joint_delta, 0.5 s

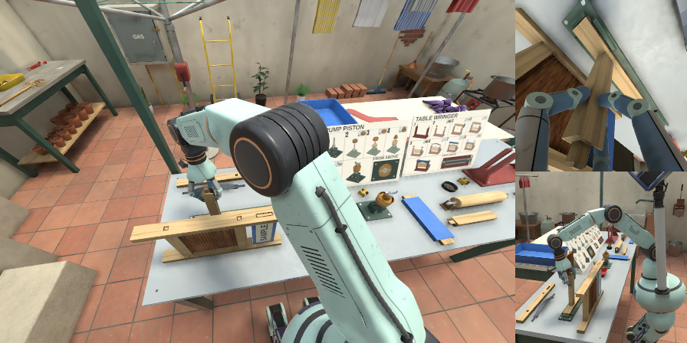R joints -34 37 75 0 76 101, 422 310 995, -25 -8 -97, 38 -92 -2, 18, tips 0 -24 145, 3 2 145, -19 12 145. Torso joints 277. Base. Head -9 49. Camera 49 197 1525, 65 -10 -75, -16 -99 0

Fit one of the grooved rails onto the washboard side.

R500497500500502500512t500492500i509506500m494504500 B500500500
